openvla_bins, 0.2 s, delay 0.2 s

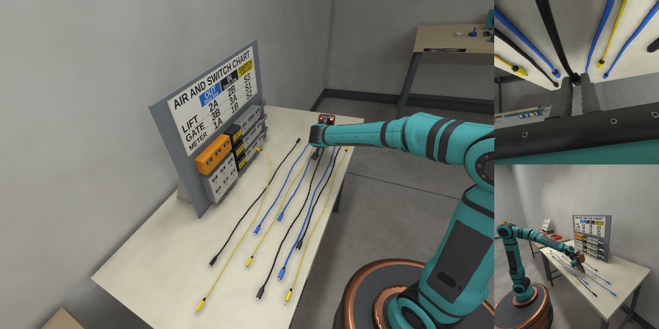R 371 -110 1127, 38 0 92, -91 -16 38, 14. Camera 756, -13 -75 -65

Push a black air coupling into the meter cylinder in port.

102 130 129 122 98 101 1
